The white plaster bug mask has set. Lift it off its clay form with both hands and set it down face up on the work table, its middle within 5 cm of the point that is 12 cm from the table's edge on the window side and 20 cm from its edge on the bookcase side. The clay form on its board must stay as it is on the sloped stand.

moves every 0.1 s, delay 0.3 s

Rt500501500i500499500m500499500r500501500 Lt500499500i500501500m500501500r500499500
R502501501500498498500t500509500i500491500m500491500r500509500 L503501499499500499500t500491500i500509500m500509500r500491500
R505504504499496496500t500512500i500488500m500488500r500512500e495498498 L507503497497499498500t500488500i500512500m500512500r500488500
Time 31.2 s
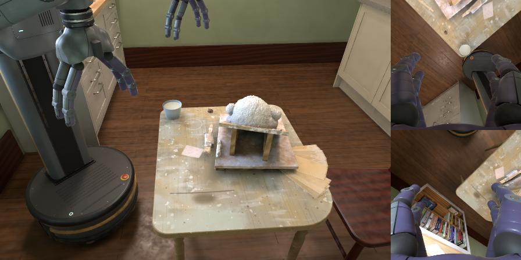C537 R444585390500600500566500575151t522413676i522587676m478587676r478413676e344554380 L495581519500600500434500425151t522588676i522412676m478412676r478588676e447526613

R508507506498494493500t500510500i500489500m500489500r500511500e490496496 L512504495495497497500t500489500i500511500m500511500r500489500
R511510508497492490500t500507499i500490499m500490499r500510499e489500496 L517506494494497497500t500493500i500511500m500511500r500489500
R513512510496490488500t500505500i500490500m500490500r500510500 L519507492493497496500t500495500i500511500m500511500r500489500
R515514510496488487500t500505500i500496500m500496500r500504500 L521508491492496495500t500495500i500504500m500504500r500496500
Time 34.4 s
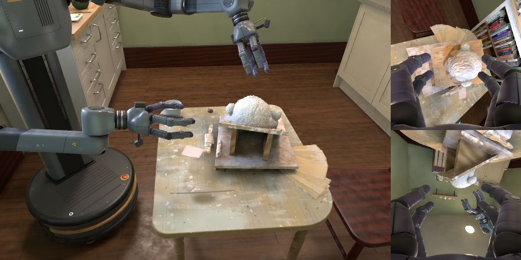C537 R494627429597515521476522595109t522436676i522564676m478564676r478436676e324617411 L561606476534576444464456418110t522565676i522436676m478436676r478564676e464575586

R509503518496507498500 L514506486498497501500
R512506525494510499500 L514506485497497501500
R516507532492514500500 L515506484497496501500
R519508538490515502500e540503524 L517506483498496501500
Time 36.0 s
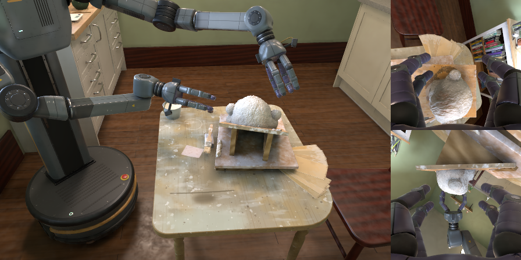C537 R514633466594511468521554582109t522435676i522564676m478564676r478436676e361614433 L581614456537573442479446419110t522565676i522436676m478436676r478564676e471578555

R515501494t500514500i500489499m500487500r500511499 L494516491500499500500t500487500i500512500m500512500r500488500
R525503491i500489500m500487500r500511500 L493524486i500512500m500512500r500488500
R531505489500499501500i500487500m500488500r500513500 L495528483t500494500i500512500m500512500r500488500
R530503490t500502500i500488500m500488500r500512500 L495528483t500497500i500512500m500512500r500488500
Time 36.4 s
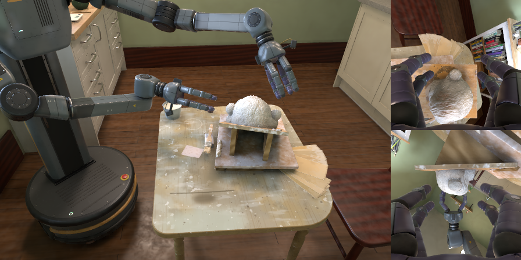C537 R517633465594511468521554582094t522445676i522558676m478557676r478442676e363612434 L580618454537573442479446418095t522557676i522442676m478442676r478558676e471580555

R525503491t500503500i500488500m500488500r500512500 L496523485t500496500i500512500m500512500r500488500
R518501494t500510500i500488500m500488500r500512500 L497516489t500491500i500512500m500512500r500488500
R511500496t500512500i500488500m500488500r500512500 L498510494t500488500i500512500m500512500r500488500
R506500498t500512500i500488500m500488500r500512500 L498505496t500488500i500512500m500512500r500488500
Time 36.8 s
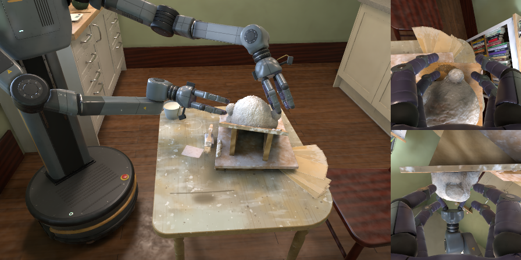C537 R530635461594512469520554582074t522450676i522544676m478542676r478456676e372607440 L578630447537573442480446418074t522550676i522457676m478457676r478543676e469583550

R503501499t500512500i500488500m500488500r500512500 L499503498t500488500i500512500m500512500r500488500
Rt500512500i500488500m500488500r500512500 Lt500488500i500512500m500512500r500488500
Ri500488500m500493500r500512500 Lt500488500i500512500m500499500r500488500
Rt500504499i500496499m500495498r500503499 Lt500488500i500505500r500501499
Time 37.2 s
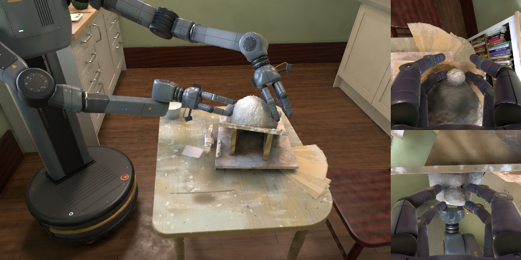C537 R534636460594512469520554582044t522466676i522529676m478528676r478471676e375605442 L577633445537573443480446418044t522535676i522471676m478471676r478529676e469584548

Rt500505498i500493497m500492497r500502498 Lt500496500m500503499r500497499
Rm500492497 Lt500499499i500505498m500512498r500491497
Ri500493497m500493498r500503498 Lt500496497i500513495m500520495r500482495
Lt500489495i500520492m500526491r500474491
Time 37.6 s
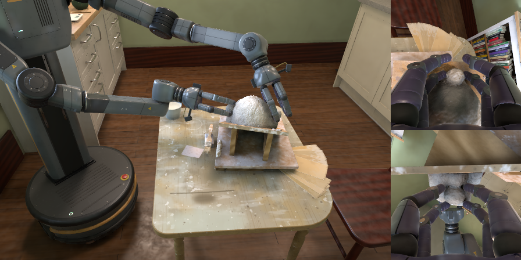C537 R533636460594512469520554582038t522468676i522526677m478525676r478476676e375605442 L577633444537573442480446418021t522521676i522481676m478470677r478527676e469584548

Ri500494498r500505499 Lt500489495i500516492m500526490r500473489
Lt500494497i500509496r500473490
R501499499 Lt500499500i500501500m500522492r500477492
R501498500 L500498502t500506502i500492504m500512496r500487496
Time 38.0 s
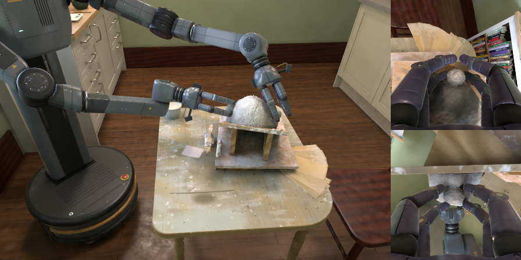C537 R533636460594512469520554582037t523468676i522525676m478525676r478476675e375605442 L577633445537573443480446418000t522513672i522497669m478474676r478525676e469584548

R502495501t500505499i500493498m500493498r500506498 L500495503t500510503i500487505m500507498r500492498
R502491504t500506498i500491497m500492497r500507497 L501491505t500506502i500491503m500510497r500489497
R503487506t500504499i500494498m500494498r500504499 L501488507t500496499i500505498m500520494r500480494
R503485506i500492498m500496499r500501500 L501486508t500489496i500515493m500527490r500473490
R502488506i500494499 L499488506
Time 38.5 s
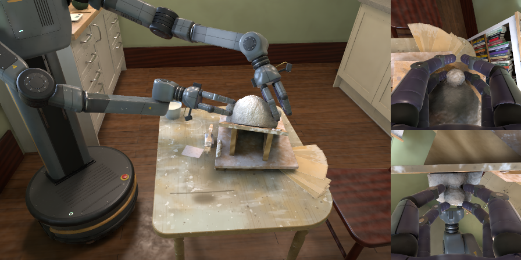C537 R534635461594512469520554582037t523470675i522526676m478523675r478479674e375605442 L578632446537573443480446418015t522521674i522487674m478472677r478525676e469584549

R502493503 L499493503i500507497
Lt500499500i500501500m500523492r500478492
Lt500506503i500492504m500514496r500488496
Lt500510503i500487505m500508498r500494498
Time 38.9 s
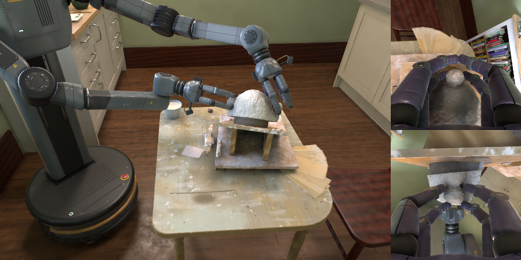C537 R534630464594512469520554582036t523470675i522526676m478521674r478479674e375604443 L579627448538573443480446418000t522513671i522497669m478472677r478524676e470582551

R500498499 Lt500506502i500492503m500512497r500489497
Lt500496498i500505497m500521493r500480493
Lt500489496i500515493m500527490r500473490
Li500513494r500474490
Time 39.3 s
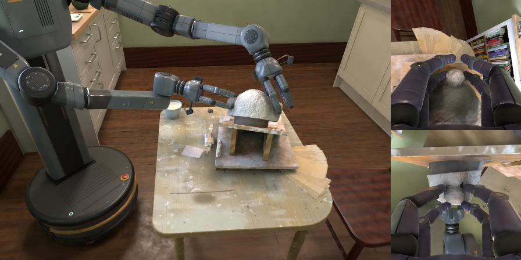C537 R534630464594512469520554582036t523470675i522526676m478521674r478479674e375604443 L579627448538573443480446418014t522521674i522487673m478472677r478525677e470582551

Li500506497
Lt500501500i500499501m500522492r500479492
Lt500507502i500491504m500513496r500489496
R501496500 L498496501t500510504i500487506m500508498r500493498
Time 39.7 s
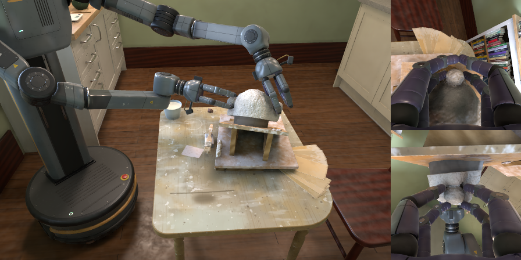C537 R534630464594512469520554582036t523470675i522526676m478521674r478479674e375604443 L579627448538573443480446418000t522513672i522497669m478472677r478524676e470582551

R502491503 L499492504t500503501i500495502m500515495r500486495
R503485507 L500486508t500493498i500508496m500524492r500477492
R503480510 L500480510t500489496i500515493m500527490r500474490
R501475509e504495499 L498474509i500511495r500474490
R498469503 L495469504i500505498
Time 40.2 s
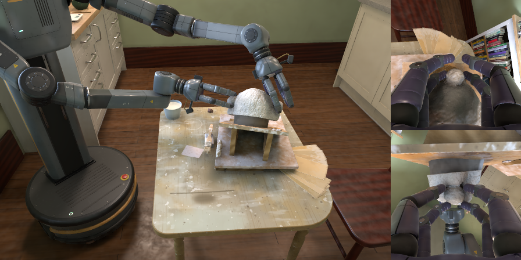C537 R535628465594512469520554582036t523470675i522526676m478521674r478479674e376604444 L579625450538573443480446418012t522520674i522489673m478472677r478525677e470582553

R493463495502501499500 L489464495502501500500t500502501i500497502m500519494r500482494e504491502
R486459488505502498500 L482459485505502499500t500509503i500488505m500509497r500491497
R481460481508503496500 L476459476509503498500t500510503i500487505m500508498r500493498
R478465475512504495500 L472464468513504496500t500502500i500497501m500515495r500486495
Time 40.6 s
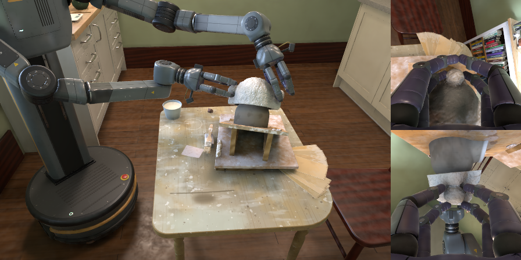C537 R534616468594512469520554582036t523470675i522526676m478521674r478479674e375604441 L579614453538573443480446418000t522513672i522497669m478473677r478524676e471578556

R475474471514505494500 L468474462515505495500t500492497i500510495m500524492r500477492
R474482469515505494500 L467483460516505495500t500488496i500515493m500527490r500474490
R474489468516506494500 L466491459517506495500t500492497m500527490
R474495467516506494500e475513488 L466497458517506495500t500497499i500505498
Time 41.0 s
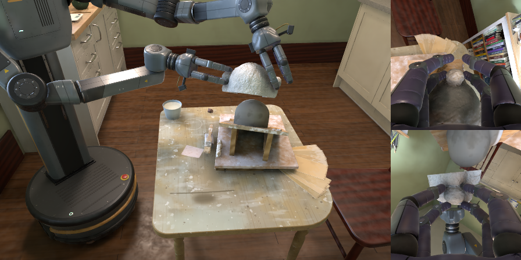C537 R525601459593512467526539588036t523470675i522525676m478520674r478479674e368608433 L569599441539579452473460412012t522520674i522488673m478472677r478525676e474570548

R473501466515505494500e472513487 L465504458516505495500t500503501i500497502m500519494r500482494
R472507465513505494500e469513487 L464509457514504496500t500509503i500488505m500509497r500491497
R471512464510504496500 L464514459511503497500t500509503i500487505m500508498r500493498
R470517464506502497500 L465518462506502498500t500502501i500497501m500515496r500486496
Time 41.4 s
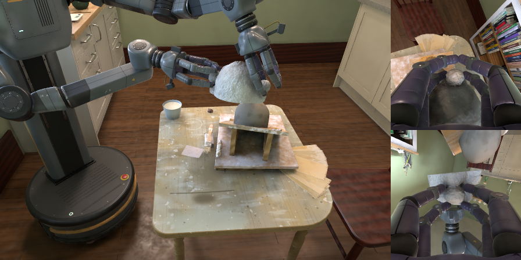C537 R513598446592514462536515592036t523470675i522525676m478520674r478479674e356614428 L555597424543585469464485408000t522513672i522497669m478473677r478524676e474564531

R470523465503501498500 L466523465503502499500t500492497i500511495m500524491r500477491
R471528468501501499500 L467528468t500489496i500516493m500527490r500473490e488511476
R472532470 L468533471i500511495e488513479
R473537473 L469537474t500497499i500504498r500474490e487516482
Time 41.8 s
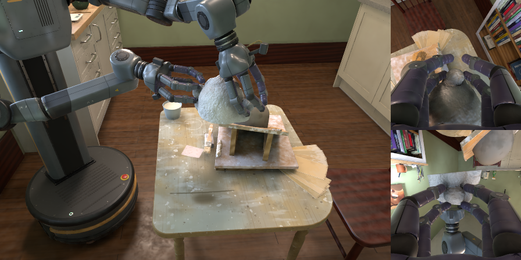C537 R500604430591514460540500592036t523470675i522525676m478520674r478479674e340619421 L541604407546586479460499408012t522520674i522488673m478472677r478525677e469564517

R475540477 L471539479t500502501i500497502m500519494r500481494
R477543483 L473543484t500509503i500488505m500509497r500491497
R480546488 L476546489t500509503i500487505m500507498r500493498
R483549494e482503502 L479549495t500502500i500497501m500515495r500486495
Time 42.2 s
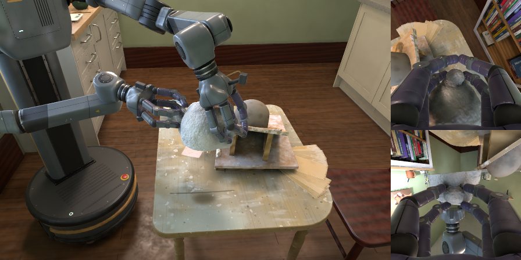C537 R487620418591514460540500591036t523470675i522525676m478520674r478479674e323621417 L528620395546586479459500409000t522513672i522497669m478473676r478525676e464570509

R486549499e489503503 L483550501t500492497i500510495m500524492r500477491e495513501
R489548504e494504506 L486549505t500489496i500515493m500527490r500473490
R493544507 L489543508i500511495
R497536508 L492536509500500501500t500497499i500505498r500474490
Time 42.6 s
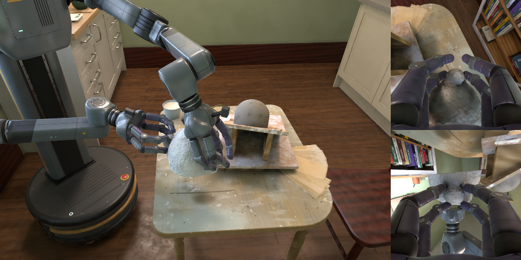C537 R478641414590514460541500591035t523470675i522525676m478520674r478479675e315623418 L519641391546586479459500409012t522520674i522488673m478473676r478525677e460577507

R499527506 L495528507t500502501i500497502m500519494r500481494
R500521503 L497522504t500509503i500488505m500509497r500491497
R501515500 L497515501t500510503i500487505m500507498r500493498
R501510500 L497510500t500502500i500497501m500514495r500485495
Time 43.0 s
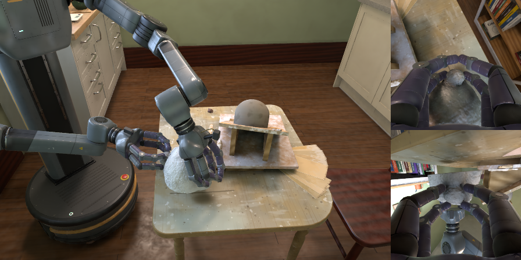C537 R475659417590514460541500591035t523470675i522525676m478520674r478479675e315624421 L516658394546586480460500409000t522513672i522497669m478473676r478525676e459583509

R501507499 L497508500t500492497i500511495m500523492r500477491
R501505499 L498506500t500489496i500515493m500527490r500473490
R501504499 L497504500i500511495
L497503500i500504498
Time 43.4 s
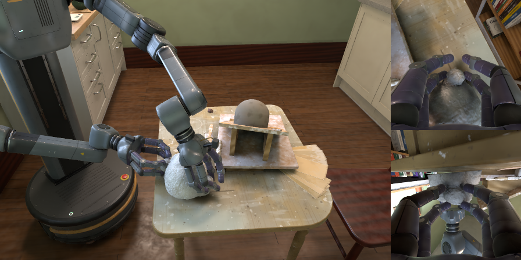C537 R475665418590514460541500591035t523470675i522525676m478520674r478479675e317625422 L516665395546586480460500409012t522520674i522488673m478473676r478525677e457584508

Lt500502501i500497502m500518494r500481493
Lt500509503i500488505m500508498r500490497
Lt500509504i500487506m500506499r500492498
Lt500501501i500498501m500514496r500484495
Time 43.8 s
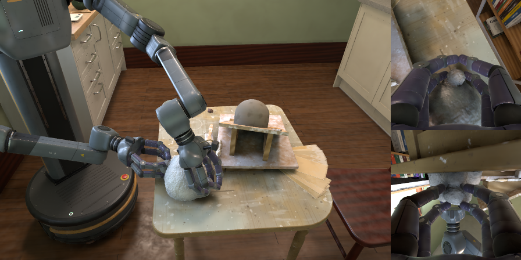C537 R475666418590513459541499591035t523470675i522525676m478519674r478478675e317625422 L516666394546586480459500409000t522513671i522497669m478474676r478526677e457585508

R502501500 Lt500491497i500511495m500523492r500475491
Lt500489495i500515492m500526490r500472489
Lt500493497i500510495
Lm500525491
